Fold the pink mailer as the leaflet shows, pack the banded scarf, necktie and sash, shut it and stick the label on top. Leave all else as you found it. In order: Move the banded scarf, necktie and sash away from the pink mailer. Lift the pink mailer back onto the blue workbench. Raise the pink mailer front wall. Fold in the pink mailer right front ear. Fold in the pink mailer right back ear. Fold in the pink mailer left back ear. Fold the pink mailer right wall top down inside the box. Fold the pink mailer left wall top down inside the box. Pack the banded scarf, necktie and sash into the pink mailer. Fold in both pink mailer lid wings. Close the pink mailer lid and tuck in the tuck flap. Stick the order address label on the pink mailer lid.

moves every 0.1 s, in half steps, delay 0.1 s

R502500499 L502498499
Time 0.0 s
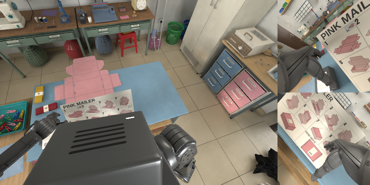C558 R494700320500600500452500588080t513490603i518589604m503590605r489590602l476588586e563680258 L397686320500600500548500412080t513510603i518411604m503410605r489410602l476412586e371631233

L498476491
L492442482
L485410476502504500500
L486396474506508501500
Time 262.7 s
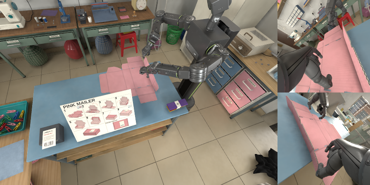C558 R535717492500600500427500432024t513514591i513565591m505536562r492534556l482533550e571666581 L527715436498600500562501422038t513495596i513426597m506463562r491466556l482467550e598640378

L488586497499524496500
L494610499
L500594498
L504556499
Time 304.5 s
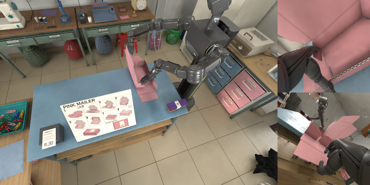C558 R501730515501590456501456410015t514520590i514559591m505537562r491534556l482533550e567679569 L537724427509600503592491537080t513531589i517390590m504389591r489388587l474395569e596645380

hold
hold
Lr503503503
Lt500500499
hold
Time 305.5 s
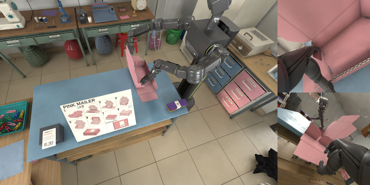C558 R501730515501590456501456410015t514520590i514559591m505537562r491534556l482533550e567679569 L537725427513599505592486537080t513531589i517390590m504389591r489389588l474395569e596645380

L502506499505498489500
L502508499504500491500m496501500r504503501
L502506499504500493500
hold
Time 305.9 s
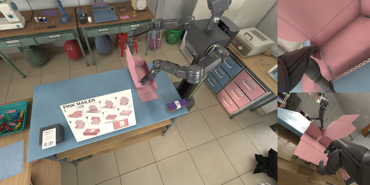C558 R501730515501590456501456410015t514520590i514559591m505537562r491534556l482533550e567679569 L537725428517598506591482536080t513531589i517390590m504390591r489390588l474395569e596646380

L503504497m496500499
Lr504501501
hold
Lr504501501
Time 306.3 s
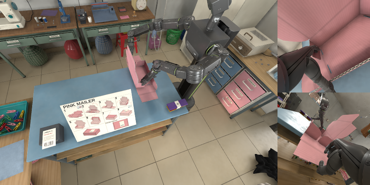C558 R501730515501590456501456410015t514520590i514559591m505537562r491534556l482533550e567679569 L537725428518598507591481536080t513531589i517390590m504390590r489389588l474395569e596646380

Lm495500500
R502502499t500496500i500503500 Lt500501500
R500516494498498501500t499493500i499506500
R497532489498496501500 L502504499501498496500m495499501
R494542484498496501500t500496500 Lt498500500m495499500
R495542478498496500500 L502504499503498495500r504502501
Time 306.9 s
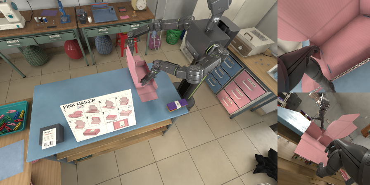C558 R501733514501589455502455411023t513514590i513564591m505537562r491534556l482533550e566681567 L537725428518598507591480536080t513532589i517390590m504389591r489389588l474395569e596646380

R504530466 Lm494500500
R511512457e497504487
R513482464504500501500 Lt499500500
R508458475 L503504497500500498500m494501500
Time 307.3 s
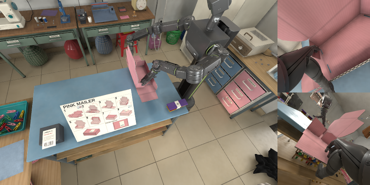C558 R501738508502589455504455411025t513513590i513565591m505537562r491534556l482533550e564683562 L537725428520598508591479537080t511532589i517390590m504389591r489389587l474395569e596646380

R506444483506498501500 Lt500499500
R507440479506496501500
R511442474508494502500
R512444468510492500500t500501500 Lt502500500r505501501
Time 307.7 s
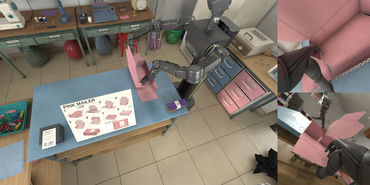C558 R502731506502590457505457410026t513513590i513565591m505537562r491534556l482533550e565680566 L537726428519598507591479536080t510531589i517390590m504389591r489389588l474395569e596646380

R514448462510492500500
R515448458508494500500 L502502499t503500500
R517452457508496500500e490472500
R516456459508496500500e490470498 Lt502500500
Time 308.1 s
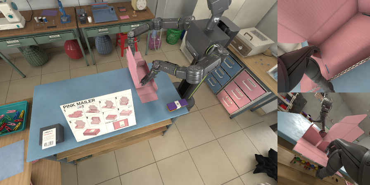C558 R504722500503593463509463408025t513513591i513565591m505537562r491534556l482533550e564675567 L537726427520598508591479536080t512531589i517390590m503389590r490389588l474395569e596646380

R512470470 Lm495502501
hold
R504494493
Lm496502502
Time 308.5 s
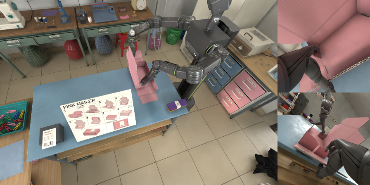C558 R505716495504594466510466406025t513513591i513565591m505537562r491534556l482533550e562671567 L537726427520598508591479536080t513531589i517390590m503388590r490389588l474395569e596646380

Lr504502501
Lm496503502
L502504499r503501500
Rt501501499 L502506499500500500500
L502508500500500502500
L502510500500500502500
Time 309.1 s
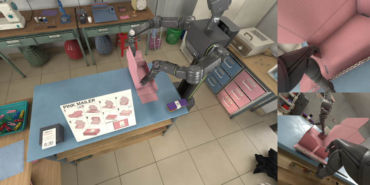C558 R505716495504594466510466407025t513513590i513565591m505537562r491534556l482533550e562671567 L537726427519598507591479537080t513531589i517390590m503389591r490389588l474395569e596646380

hold
Lm497503502
R502498499t501501500
Lm497503501
hold
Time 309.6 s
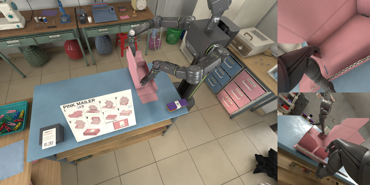C558 R506716495504594466510466407024t514514590i513565591m505537562r491534556l482533550e562671567 L537726428518598507591480536080t513531589i517390590m503390591r490389587l474395569e596646380

hold
L502508499500500500500t500500501
R503496497 L502508499500500502500m498502501
R506486485500498500500t501500500 L502510499
R509472471500496500500 L502510499499500504500
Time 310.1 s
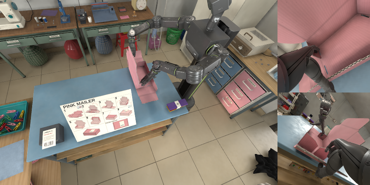C558 R506716494504594466510466407024t514514590i513565591m505537562r491534556l482533550e562671567 L537727428518598507591481536080t513531589i517390590m503390591r490389587l474395569e596647380

R512464460502496500500 Lt499499500m498501501
R514464454504496501500 Lr502500501
R516468452506498501500
R516470451506498501500t500499500 Lt500499500
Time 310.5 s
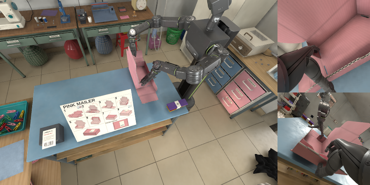C558 R508710487505595468513467406025t515514590i513565591m505537562r491534556l482533550e560669565 L537727428516598506592483536080t513531589i517390590m503390591r490388587l474395569e595647380

R517474449508500502500t499499500 Lm498501501
R518478445508500502500 Lr502502501
R516484442508500502500 Lt498499501
R516488442508500502500t500501500e483484469 L503506497t498499501
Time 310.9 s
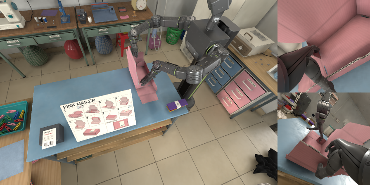C558 R510707478504596472513472405026t514512591i513565591m505537562r491534556l482533550e558667561 L537727428516598506591483536080t514531588i517390590m503390591r490389588l474395569e595647380

R518492445508500502500t501501500
R518494443506500501500 Lm498500500
R518498443 L503506497
R518502443t500502499 Lr502502501
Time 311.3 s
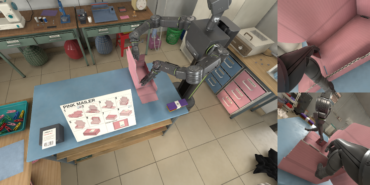C558 R512706470503597476514475404026t515512591i513565591m505537562r491534556l482533550e556665557 L537727428516598506591483536080t513531589i517390590m503389591r490389588l474395569e595647380

R517510447
R516520451
R516532454t501504498 Lm499501501
R514546462t502504498
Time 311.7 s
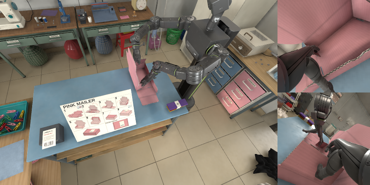C558 R515707461503597476514476404028t514511591i513565591m505537563r491535556l482533550e554666552 L537728427516598506591483536080t511531589i517390590m503389591r489389588l474395569e596647380

R510556469t502505498m500499499r500499499e499526473 Lm499502501
R507558481m500497498e501524480 Lt501500501r502501501
R507538489t502501499
Rt501500500 Lt502500500m499501500
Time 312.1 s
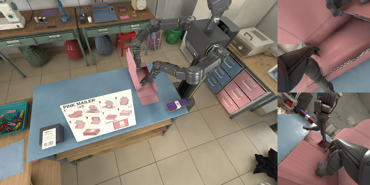C558 R516715456503597476514476404022t515516589i513565591m505537563r491534555l482533550e553669547 L537728427516598506591483537080t511531589i517390590m503389591r489390588l474395569e596647380

hold
Rt502498501
R502502500 Lt502500500m500501501r502500500
Rt502497501
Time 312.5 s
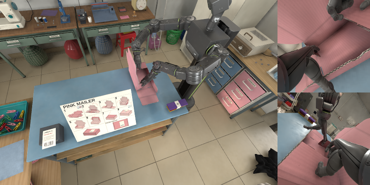C558 R516717456503597476514476404023t515515589i513565591m505536562r491534555l482533550e554670547 L537728427516598506591483536080t513531589i517390590m503389591r489389588l474395569e596647380

hold
hold
Rt502497501
R501496502
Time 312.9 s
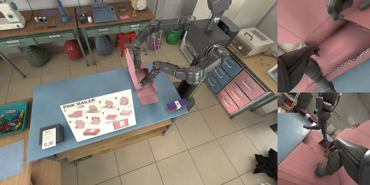C558 R516717456503597476514476404023t516515590i513565591m505536562r491534555l482533550e554670547 L537728427516598506591483536080t514531589i517390590m504390591r489389588l474395569e596647380

R495470511t501496501 L502502500500500498500t500500499
R488440522 L502502500501500496500m499500500
R484422541 L501502502501500494500
R482426557 L501502502504500493500r502501500
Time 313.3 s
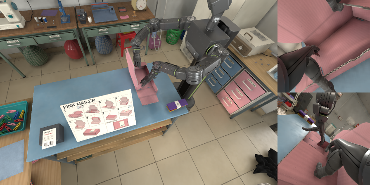C558 R515711458503597476514476404026t517511591i513565591m505536562r491534555l482533550e553668548 L537728427517598507591481536080t513531588i517390590m504390591r489389588l474395569e596647380

R477444575500500498500 L502502500504500493500
R474462586t499500500e513480547 Lt501500501
R472474594t498501500 L502502500501500496500e497494505
R475480591t497502500 L502500500e497494505
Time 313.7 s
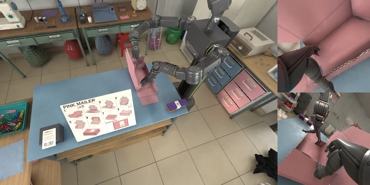C558 R511701471503597476513476404027t516511591i513565591m505536562r491534555l482533550e555664556 L538728427521598508591478536080t513531588i517390590m504389591r489389587l474395569e595647380

R484488564t497502500 Lt500500501
R492492533 Lm498501501r502501501
hold
Lt499500500
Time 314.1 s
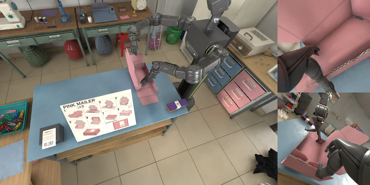C558 R508700481504597476513475404025t513513591i513565591m505536562r491534555l482533550e557662562 L538728427521597508590477536080t513531590i517390590m503389591r489389587l474395569e595646381

Lt500500499
Lt499500499
hold
Rt500499503i500503505m500500504r500500501
Rt502493509i500510511m500503517r500498510l501498505 Lm499500500
Rt502485512i502518512m499521535r499510535l501501522 Lr503501501
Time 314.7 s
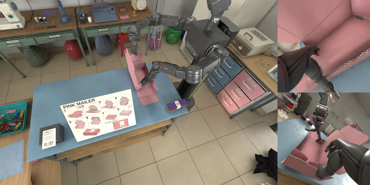C558 R508699481504597476513476404027t513512593i513568595m505536565r491533556l482533550e557662562 L538728427521597508590477536080t512531589i517390590m503389591r489389588l474395569e595646381

Rt500480509i503519507m498541536r497535545l498521538 Lt501500500
Ri504512502m499549524r498556533l493550532
Rm500530508r499541513l494552513
Rt499497499m500517500r500525500l497531498
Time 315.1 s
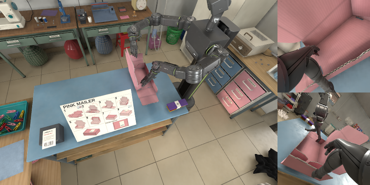C558 R508699481504597476513476404075t514493604i516589604m503573605r489564603l479552590e557662562 L538728427521597508590477536080t513531589i517390590m503389591r489389588l474395569e595646381

Ri501500500r500510498l500513495
Rm500504500r500506499
Rl500504498 Lm499501501
hold
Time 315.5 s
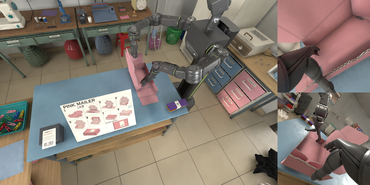C558 R508699481504597476513476404080t513490603i518588605m503590605r489590602l477587586e557662562 L538728427521597508590477536080t513531589i517390590m503389591r489389588l474395569e595646381

hold
hold
Lt499499501
Lm500501500
Lr503501500
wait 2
Lr503500500
Lm498500501
hold
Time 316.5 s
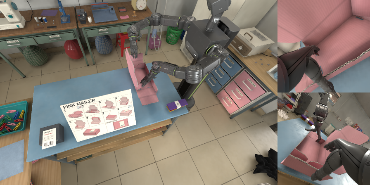C558 R508699481504597476513476404080t513490603i518588605m503590605r489590602l476588586e557662562 L538728427521597508590477536080t512531589i517390590m504389591r490389587l474395569e595646381

hold
Lt500500499r502501501
Lm498501500
hold
hold
Lt501500501
hold
hold
Lt499500500
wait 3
R503496521499502504500t500509502i500497501m500497500r500497500l500498501 L502502500503500497500
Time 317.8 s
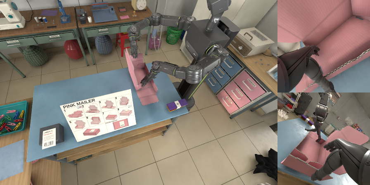C558 R508699481504597476513476404080t513490603i518588605m503590605r489590602l476588586e557662562 L538728427521597508590477536080t513531589i517390590m503390591r489389588l474395569e595646381

R503492544496506507500t500511502i500492501m500492500r500491500l500494503
R505490561496508509500i500489500m500489500r500488500l500492504 L504502501503500495500
R505494563494508509500t500505500m500489500r500489500 L504502501503500495500
R502508556492506506500t500504500i500496498m500495500r500495500l500494503 L504504501504500493500r503501500
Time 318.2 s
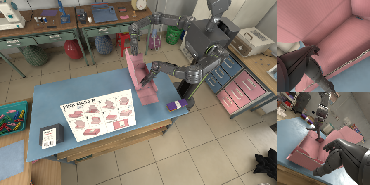C558 R508698488499597474511474404066t513500605i517577607m503580605r489580602l476581589e560662567 L538728428523597509590475536080t513531589i517390590m503389591r489389588l474395569e595646381

R501524546488502505500t500504500m500495500r500495500l500495502
R501544529485498502500t500501500i500499500m500499500e515524514 L502504499503500495500
R500556516484496500500t500511500i500493500m500496499
R499562506482494498500t500501500i500498500m500498500
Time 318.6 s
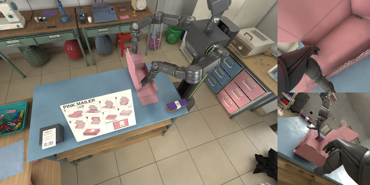C558 R508703496496594467511468406058t513504605i517575605m503575605r489574602l476576591e565665574 L538728428526596510589473536080t513531589i517390590m503389591r489389587l474395569e595647381

R500564500482492498500t500508500i500495500m500497500 L502502499r503501501
R499560496480492497500t500497499i500502500m500499500
R502554492480492497500t500498500
R506538477482490498500m500501500
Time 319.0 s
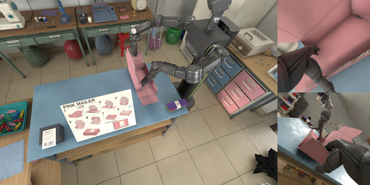C558 R508714496499590456514457411050t513509604i517571605m503572605r489573602l476576591e565672572 L538728428526596510589472536080t513531589i517390590m503389591r489389588l474395569e595647381

R510522461488486499500
R513504450492486500500
R514490444496488499500e478500464
R517484440500490500500
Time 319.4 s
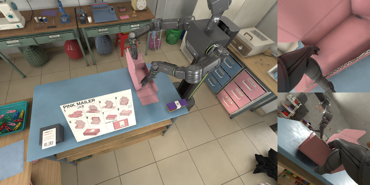C558 R509717489503586450521450416054t513506605i517573605m503573605r489573602l476576591e564677566 L538728428526596510589472536080t513531589i517390590m503389591r489389588l474395569e595647381

R517486440502492500500
R517496440503492497500
R515504440502494492500
R515510440502494490500
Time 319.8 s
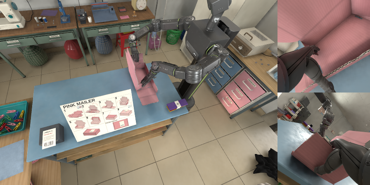C558 R512716478508587451524450417055t513505605i517573605m503573605r489573602l476576591e560677559 L538728428526596510589472536080t513531589i517390590m503389591r489389588l474395569e595647381

R515514442504494491500
R516520446517492498500t500502500i500499500r500498500l501499500 Lm499501501
R516526454528492503500t500514500i500495500m500497500r500494500
R512524470526494504500t502528499i500489500m500494500l500498501 Lt501500500
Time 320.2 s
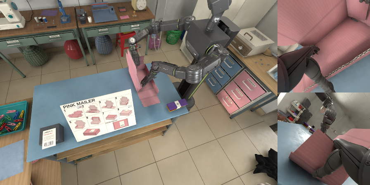C558 R514718470512589456526455415063t512497604i517572605m503573605r489572602l477575592e558677553 L538728428526596510589472536080t512531589i517390590m504389590r488390588l474395569e595647381

Rt503541494i500483498m500491498l500498501 Lr505500500
Ri500488499m500493499r500505500 Lr500499499
R504498501t499484501i500511500m500506500l500501500 Lm501500500r498499499
Ri500516501m500508501
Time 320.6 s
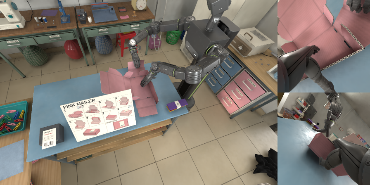C558 R514720468511593465529463412019t514531601i518560605m503566604r489572602l477573592e556676550 L538729428527596511589471536080t513531589i517390590m503390591r491389588l474395569e595647381

Rm500507501
Lr499500500
Ri500501500
hold
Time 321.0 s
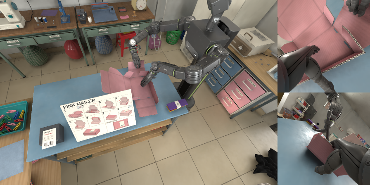C558 R514720468511593464529463412053t512507604i518573605m503573605r489573602l477575592e556676550 L538729428527596511589471536080t513531589i517390590m504390591r490389588l474395569e595647381

Rt500499500 L502498500
hold
L500498500
L500498500500500502500
R504498499500498500500
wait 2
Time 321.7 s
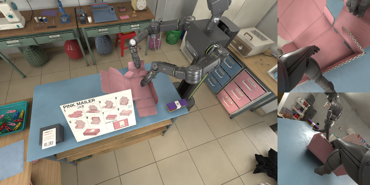C558 R514720468511593464529463412054t512506604i518573605m503573605r489573602l477575592e556676550 L538728428526596511589472536080t513531589i517390590m504390591r489389588l474395569e595647381

hold
R502498500
hold
L506498500
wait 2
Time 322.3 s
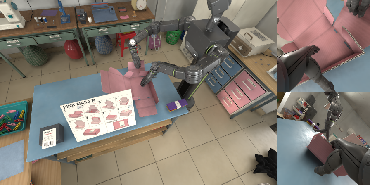C558 R515720468512593464529463412054t512506604i518573605m503573605r489573602l477575592e556676549 L538728428526596511589472536080t513531589i517390590m504390591r489389588l474395569e595647381

L502498500
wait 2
R501492496506506501500t500505500i500495500m500496500r500496500l500497500 L500492498502502492500
R500486492512512503500t500506500i500494500m500495500r500495500l500496500 L497486495503502486500
R499480489516518504500m500495500r500495500l500497500 L495480495507504481500
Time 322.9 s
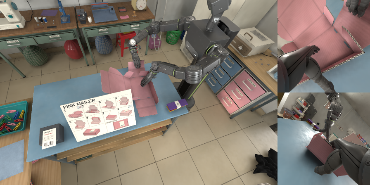C558 R514720467511593466528464411050t512508604i517570605m503571605r489571602l477572593e556676549 L538728427528595511589470535080t513531589i517390590m504390591r489389588l474395569e595647381

R499480487515518506500t500505500i500495500m500495500r500495500l500500499 L495478495507504481500
R499480487517518506500t500504500i500495500m500495500r500495500l500502498 L495478495509504482500
R499480487515516506500t500504500i500495500m500495500r500495500 L495480495509504482500
R500484492512512503500t500504500i500495500m500495500r500495500l499507498 L495480495507504479500
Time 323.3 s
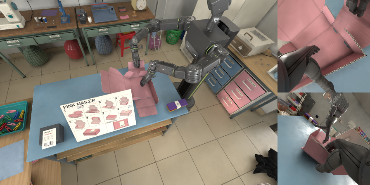C558 R514717465505597474519474405038t513514604i517564605m503564605r489565602l478569593e555671551 L537724427539591514585458532080t513531589i517390590m504390591r489389588l474395569e594646381

R501492496t500504500i500495500m500495500r500495500 L495480495507504481500
Rt500504500i500496500m500495500r500495500 L497486497505502487500
Rt500504500i500496500m500495500r500495500 L500492498
Rt500504500i500496500m500495500r500495500
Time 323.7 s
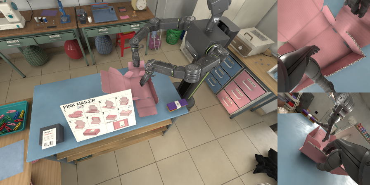C558 R513716465504597478515478404027t513518604i517558605m503558605r489559602l476576591e554669551 L536721426548586517581449528080t513531589i517390590m504390591r489389588l474395569e593647383

Rt500504500i500496500m500495500r500494500
Rt500504500i500495500m500495500r500494500
Rt500504500i500495500m500495500r500494500
Rt500504500i500495500m500495500r500494500
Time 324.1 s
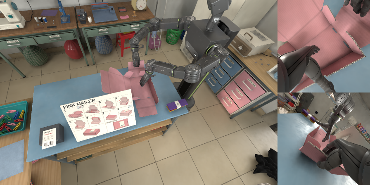C558 R513716465504597478515478404016t513523604i517552605m503551605r489551602l476576591e554669551 L536721426549586517581449528080t513531589i517390590m504390591r489389588l474395569e593647383

Rt500504500i500495500m500495500r500494500
Rt500504500i500495500m500494500r500494500
Rt500504500i500495500m500494500r500495500
Rt500504500i500495500m500495500
